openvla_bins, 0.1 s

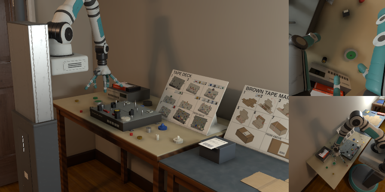R -264 -52 2307, 0 97 26, -29 -25 92, 119, tips 0 -70 147, 112 -36 129, 39 53 147, -39 54 147, -113 -37 129. Base. Camera 1484, 0 -96 -26

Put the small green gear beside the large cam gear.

121 123 145 128 136 131 163 128 130 128 128 128 128 126 126 128 129 126 128 128 128 128 128 128 128
